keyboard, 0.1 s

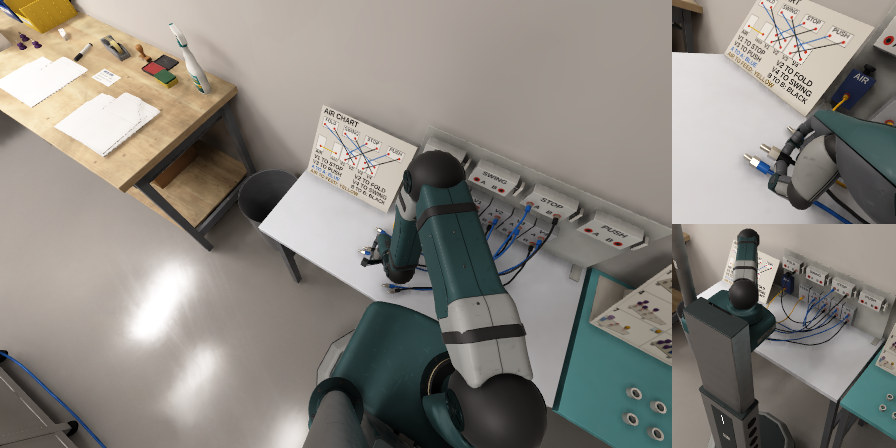R 131 957 366, -30 95 8, 27 0 96, 3, tips 18 34 106, 18 59 107, 6 44 63. Base. Camera 1846, 0 90 44, 100 0 0

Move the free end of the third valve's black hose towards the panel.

> d5 f7 w14 e1 x3
